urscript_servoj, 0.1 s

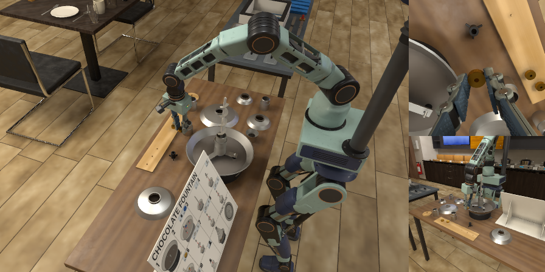R joints -32 51 -24 86 14 50 110, 570 114 866, -2 -15 -99, 97 -24 1, 25. Torso joints 376. Base. Camera 166 1033 1777, 22 -69 -69, -94 -34 4
servoj([-0.5511, 0.8952, -0.4177, 1.4925, 0.2452, 0.8771, 1.9214])
rq_move(209)
set_torso([0.376])
set_base([0.000, 0.000, 0.0000])

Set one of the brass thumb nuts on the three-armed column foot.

servoj([-0.6572, 0.7971, -0.4456, 1.6486, 0.2470, 0.8529, 2.0154])
rq_move(216)
